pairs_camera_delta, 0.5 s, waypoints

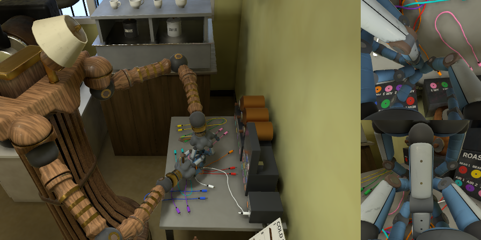R 116 200 1627, 70 -45 56, 52 86 4, 12, tips 0 -18 179, 15 0 180, 0 14 180, -15 0 181. L 137 182 1641, 19 65 74, -72 -42 55, 0, tips 0 9 163, 115 0 177, 0 -8 162, -115 0 178. Base. Camera 1328, -5 -77 -64

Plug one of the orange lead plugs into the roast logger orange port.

R: position x=+0 y=+0 z=+1 grip=-12 thumb thumb_x=+0 thumb_y=+18 thumb_z=-9 index index_x=-23 index_y=+0 index_z=-15 middle middle_x=+0 middle_y=-23 middle_z=-16 ring ring_x=+24 ring_y=+0 ring_z=-16 | L: position x=-1 y=+0 z=-1 rotation rx=+0.0 ry=-0.1 rz=+0.1 thumb thumb_x=+0 thumb_y=-13 thumb_z=-12 index index_x=-3 index_y=+0 index_z=+2 middle middle_x=+0 middle_y=+19 middle_z=-17 ring ring_x=+3 ring_y=+0 ring_z=+1 | base forward=+0 left=+0 turn_left=+0.0
